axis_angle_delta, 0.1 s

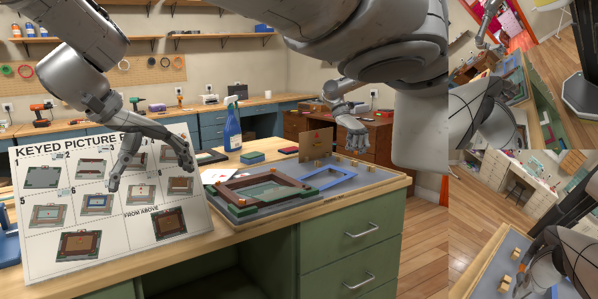R 450 -454 924, -2 0 -100, -95 33 2, 5, tips 17 36 122, 18 65 124, 7 49 68, -11 46 60. L 446 364 1068, 0 0 -100, 5 100 0, 104, tips 7 24 126, 25 -126 126, 7 -127 126, -12 -127 123. Base. Camera -61 605 1266, 74 -61 -26, -65 -76 -7

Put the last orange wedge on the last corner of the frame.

right position: -0.2 5.4 0.4; rotation: 0.06 0.06 -1.00 6.5; gripper: 0.0; thumb: 0.0 0.7 -0.2; index: 0.2 -0.8 -0.3; middle: 0.0 -0.1 0.1; ring: 0.0 -0.1 0.1
left position: 0.0 0.0 0.0; rotation: -1.00 -0.06 0.07 0.1; gripper: 10.3; thumb: 0.0 0.1 0.0; index: 0.1 0.0 -0.1; middle: 0.0 0.0 0.0; ring: 0.0 -0.1 0.0
base: 0.0 0.0 0.0
